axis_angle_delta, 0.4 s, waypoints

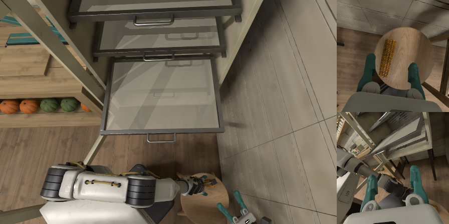R 416 -276 888, 27 95 -14, 91 -30 -29, 72. L 419 -224 583, 33 -38 -87, -76 -65 -1, 72. Camera 334 -84 1583, 24 28 -93, 70 -71 -4

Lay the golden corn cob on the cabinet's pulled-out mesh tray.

right position: 0.0 0.0 -1.9; rotation: -0.73 -0.68 -0.03 0.1
left position: 0.0 0.0 -1.9; rotation: -0.33 0.25 0.91 0.1
